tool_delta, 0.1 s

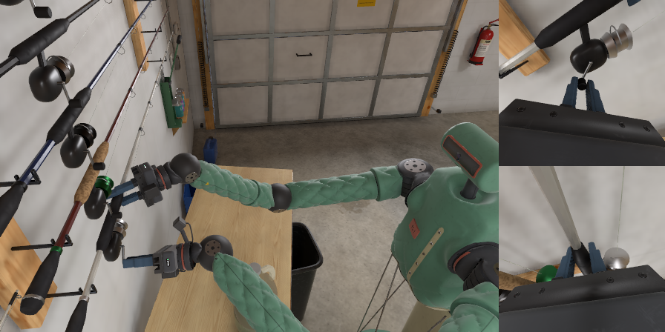R -366 587 637, -84 7 -54, 8 100 1, 26. L -302 674 506, -100 7 -7, -1 66 75, 17. Camera 2265, -1 60 80, 100 2 0

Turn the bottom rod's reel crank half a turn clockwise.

R500503500500500500475 L503492498500501519497
